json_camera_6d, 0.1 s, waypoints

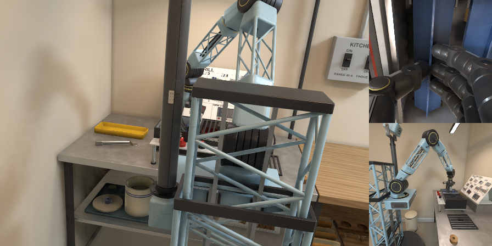R 12 19 1567, -8 94 33, -98 -12 13, 0, tips 0 -13 177, 30 10 179, 0 10 179, -30 9 179. Base. Camera 671, 8 -94 -33
{"arm": {"position": [0.012, 0.019, 1.567], "rotation": [-0.161, 0.318, -0.934, -0.984, -0.124, 0.127], "gripper": 0.000, "thumb": [0.000, -0.013, 0.177], "index": [0.030, 0.010, 0.179], "middle": [0.000, 0.010, 0.179], "ring": [-0.030, 0.009, 0.179]}, "base": [0.000, 0.000, 0.000]}

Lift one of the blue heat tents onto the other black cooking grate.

{"arm": {"position": [0.012, 0.018, 1.566], "rotation": [-0.161, 0.318, -0.934, -0.984, -0.124, 0.127], "gripper": 0.000, "thumb": [0.000, 0.008, 0.164], "index": [0.030, -0.001, 0.173], "middle": [0.000, -0.001, 0.173], "ring": [-0.030, -0.002, 0.173]}, "base": [0.000, 0.000, 0.000]}
